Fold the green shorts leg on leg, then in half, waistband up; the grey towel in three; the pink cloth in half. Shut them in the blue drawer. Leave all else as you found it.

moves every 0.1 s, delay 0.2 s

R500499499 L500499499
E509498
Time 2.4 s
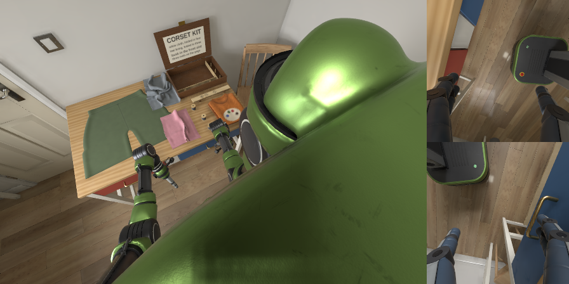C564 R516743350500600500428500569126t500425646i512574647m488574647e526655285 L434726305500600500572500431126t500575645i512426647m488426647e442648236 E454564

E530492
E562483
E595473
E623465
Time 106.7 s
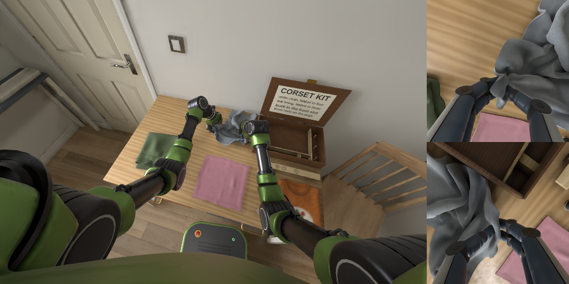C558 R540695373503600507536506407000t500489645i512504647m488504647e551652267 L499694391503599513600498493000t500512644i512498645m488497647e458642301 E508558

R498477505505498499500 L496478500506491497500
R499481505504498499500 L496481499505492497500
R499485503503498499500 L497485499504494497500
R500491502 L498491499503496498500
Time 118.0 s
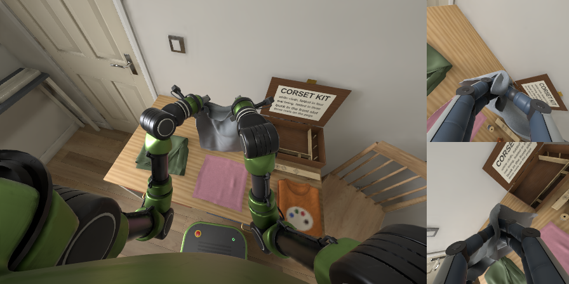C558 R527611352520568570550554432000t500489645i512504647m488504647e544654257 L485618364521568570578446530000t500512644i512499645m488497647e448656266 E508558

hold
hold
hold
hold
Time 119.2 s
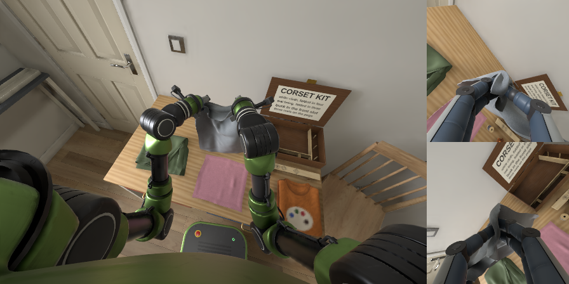C558 R527611352520568570550554432000t500489645i512504647m488504647e544654257 L485618364521568570578446530000t500512644i512499645m488497647e448656266 E508558

hold
hold
hold
hold
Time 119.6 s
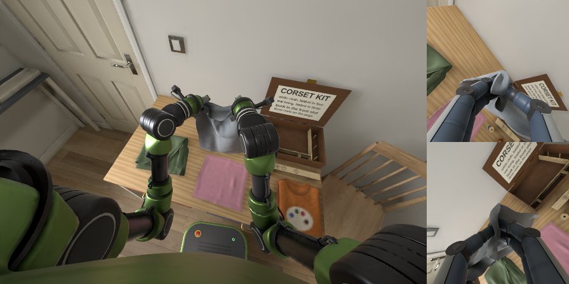C558 R527611352520568570550554432000t500489645i512504647m488504647e544654257 L485618364521568570578446530000t500512644i512499645m488497647e448656266 E508558

hold
hold
hold
hold
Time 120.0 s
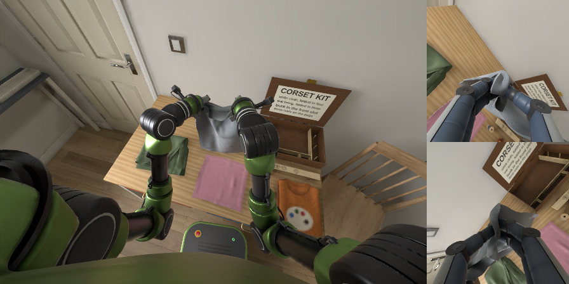C558 R527611352520568570550554432000t500489645i512504647m488504647e544654257 L485618364521568570578446530000t500512644i512499645m488497647e448656266 E508558

hold
hold
hold
hold
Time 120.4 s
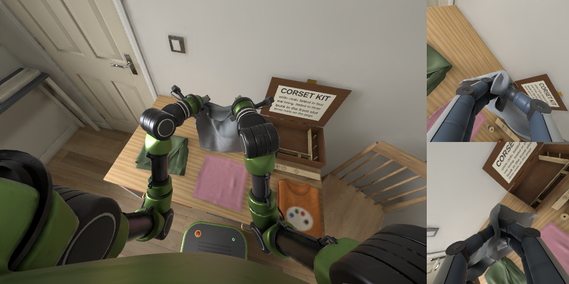C558 R527611352520568570550554432000t500489645i512504647m488504647e544654257 L485618364521568570578446530000t500512644i512499645m488497647e448656266 E508558

hold
hold
hold
hold
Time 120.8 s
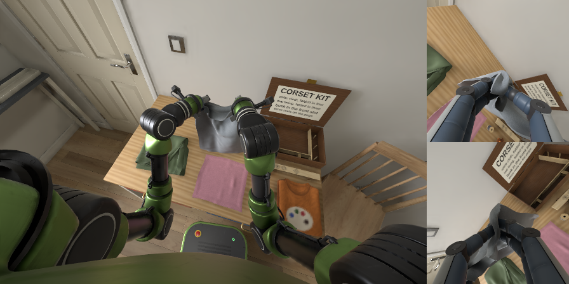C558 R527611352520568570550554432000t500489645i512504647m488504647e544654257 L485618364521568570578446530000t500512644i512499645m488497647e448656266 E508558

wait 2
R500503502 L500502502
R499506505 L500505506499500500500
R499511510499500500500 L499509511499500501500
R499514514498500500500 L499511515499500501500
R500516517498500501500 L499514517499500501500
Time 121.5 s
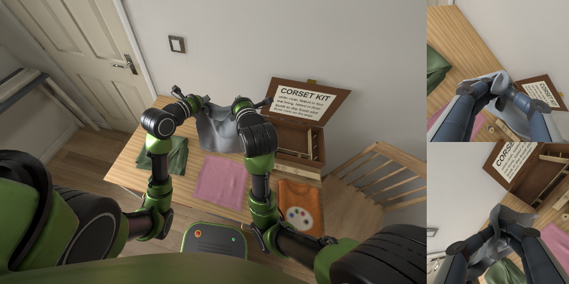C558 R527612353520568570550554432000t500489645i512504647m488504647e544654257 L485619365521569570579446530000t500512644i512499645m488497647e448656266 E508558

R500518518498500501500 L500515518498500501500
R501518517 L501515517
R502517517498500500500 L503514517498500500500
R503517517 L503515516498499500500
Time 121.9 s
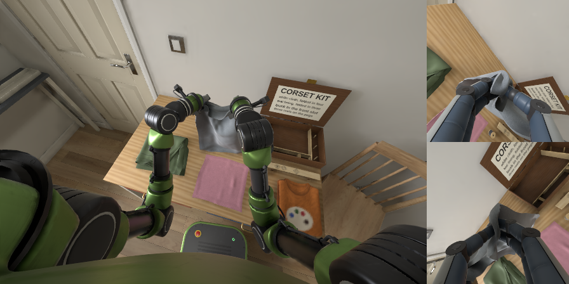C558 R526618359520570568549553431000t500489645i512504647m488504647e545654257 L485624371520570568579448531000t500512644i512499645m488497647e448656268 E508558

R504516518498500501500 L503515516
R504516518498500501500 L503516516498500501500
R504516518498500501500 L503515517
R504516518 L503515517498500501500
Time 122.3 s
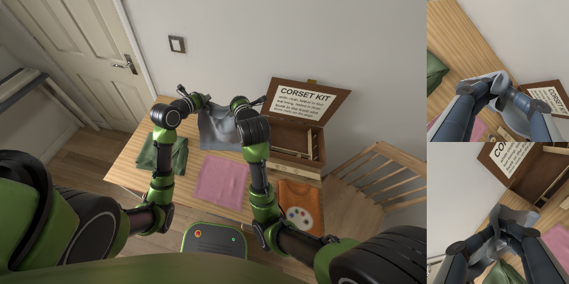C558 R527624365520572566549551430000t500489645i512504647m488504647e546654258 L486630377519572567579449533000t500512644i512499645m488497647e449655270 E508558

R504516518498500501500 L503515517
R504516518 L504516516498500501500
R504516518498500501500 L504516516498500500500
R505516518 L504516516498500500500
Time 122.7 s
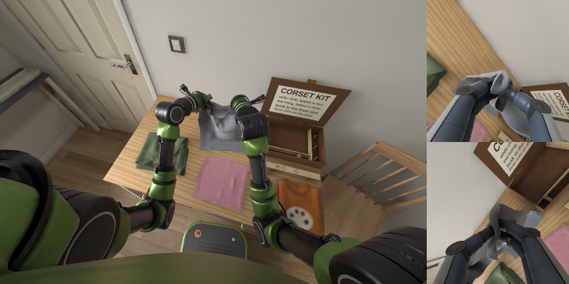C558 R529630372519574564549550428000t500489645i512504647m488504647e546654260 L487635383518574565580450534000t500512644i512499645m488497647e449655273 E508558

R504516518498500500500 L504515517498500500500
R505516518 L504515517
R505516518498500501500 L504515516498500501500
R505516518 L504516516
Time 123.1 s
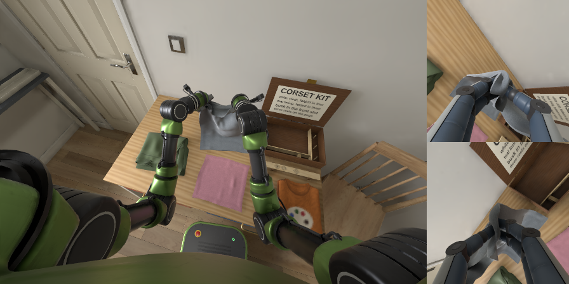C558 R530636379519576563548548427000t500489645i512504647m488504647e546653262 L488641389518576563580451535000t500512644i512499645m488497647e450654276 E508558

R504516518498499501500 L504516516498500501500
R505516518 L504516517
R505516518498500501500 L504516517498500500500
R505516518498500501500 L504516517498500500500
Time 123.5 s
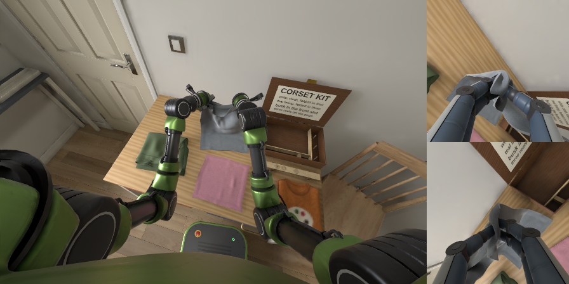C558 R531641384518577561548547426000t500489645i512504647m488504647e547652265 L489646394518577561581453536000t500512644i512499645m488497647e450653279 E508558

R505516518 L504516517498500501500
R504516518498500500500 L505515517
R504516517498500500500 L505516516498500501500
R505516517498500501500 L505516516
